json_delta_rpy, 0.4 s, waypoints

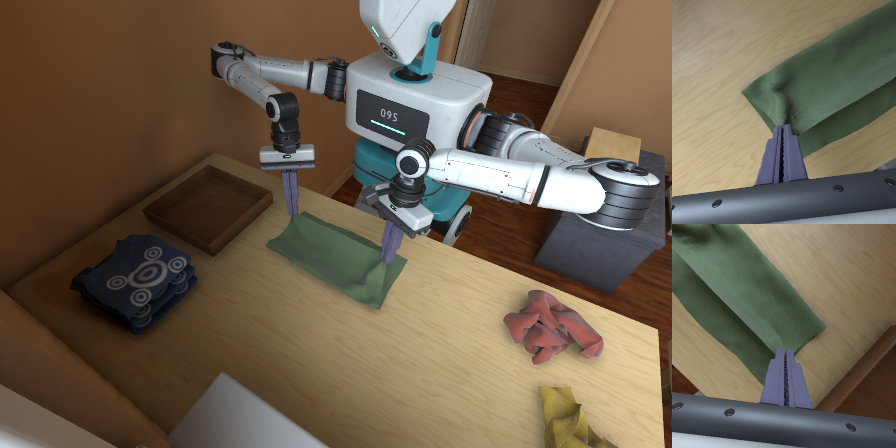R 381 -119 74, 18 18 -97, 71 -71 0, 2. L 353 162 76, 12 -4 -99, -27 -96 0, 2. Base. Camera 815 402 690, -54 -46 -71, -65 76 0

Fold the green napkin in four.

{"right": {"position": {"x": -30.5, "y": -3.2, "z": -30.5}, "rotation": {"roll": -0.6, "pitch": 0.5, "yaw": 0.7}, "grip": 0.03}, "left": {"position": {"x": -29.3, "y": -2.7, "z": -31.2}, "rotation": {"roll": -0.2, "pitch": -0.7, "yaw": 0.3}}}
